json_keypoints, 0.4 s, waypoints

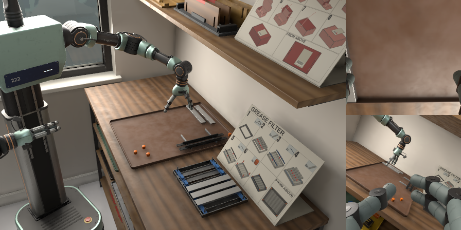R 356 -42 254, 6 100 -1, 84 -4 53, 18, tips 0 -18 146, 12 17 147, -12 17 147. L 367 630 78, -7 -3 -100, -35 -94 5, 126, tips 0 75 145, 12 -74 147, -12 -74 147. Base. Camera 1417 -427 974, -61 59 -53, 68 73 2
{"right": {"points": [348.8, -162.1, 255.4, 340.0, -41.5, 243.6, 372.2, -43.2, 264.0], "thumb": [0.0, -18.1, 145.9], "index": [11.5, 17.2, 146.6], "middle": [-11.5, 17.2, 146.8]}, "left": {"points": [374.8, 633.3, 197.3, 341.4, 561.2, 81.5, 392.2, 698.0, 73.9], "thumb": [0.0, 75.4, 145.3], "index": [11.5, -74.0, 146.7], "middle": [-11.5, -73.7, 146.8]}, "base": [0.0, 0.0, 0.000]}

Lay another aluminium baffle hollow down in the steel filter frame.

{"right": {"points": [348.8, -162.1, 255.3, 340.0, -41.5, 243.6, 372.2, -43.2, 264.0], "thumb": [0.0, -17.5, 145.9], "index": [11.5, 17.0, 146.6], "middle": [-11.5, 17.0, 146.7]}, "left": {"points": [383.7, 683.6, 197.6, 361.3, 627.0, 75.6, 405.7, 748.4, 79.7], "thumb": [0.0, 62.8, 145.3], "index": [11.5, -62.4, 146.8], "middle": [-11.5, -62.3, 146.9]}}
